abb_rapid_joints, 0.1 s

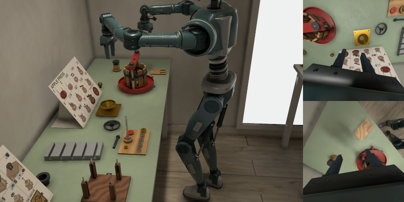R joints 87 38 -88 62 -93 89 131, 587 -300 261, 0 -1 -100, -96 28 0, 70. L joints 94 35 -87 73 -89 97 -142, 559 223 335, 0 1 -100, 1 100 1, 44. Torso joints 494. Base. Camera -355 1590 973, 38 -78 -51, -91 -42 -4
T_ROB_R: MoveAbsJ [86.6,38.0,-87.9,62.2,-92.6,89.1,130.6], vmax, fine, tool0;
T_ROB_R: g_MoveTo 70.4;
T_ROB_L: MoveAbsJ [94.0,35.0,-86.7,73.3,-88.7,96.8,-142.3], vmax, fine, tool0;
T_ROB_L: g_MoveTo 44.4;
Set_torso [494.3];
Set_base [0.0,0.0,0.0];

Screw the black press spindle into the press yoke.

T_ROB_R: MoveAbsJ [86.6,37.9,-87.9,61.9,-92.6,89.1,130.5], vmax, fine, tool0;
T_ROB_L: MoveAbsJ [94.0,34.9,-86.7,73.1,-88.7,96.8,-142.5], vmax, fine, tool0;
Set_base [21.6,-22.7,2.6];
